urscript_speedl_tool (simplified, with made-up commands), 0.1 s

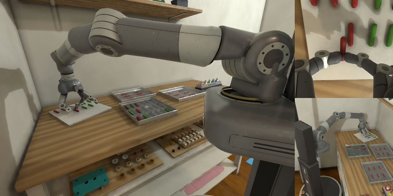R -416 289 706, -7 99 13, 62 -6 78, 4, tips 0 -17 158, 30 117 163, 0 10 160, -30 116 164. Base. Camera 332, -1 32 95, 100 3 0

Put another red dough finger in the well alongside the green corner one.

speedl(in_tool([-0.173, 0.135, -0.042, -0.02, -0.05, 0.14]), a=5)
rq_move(255)
set_thumb([0.000, 0.000, 0.000])
set_index([0.000, 0.000, 0.000])
set_middle([0.000, 0.000, 0.000])
set_ring([0.000, 0.000, 0.000])
set_base([0.000, 0.000, 0.00])
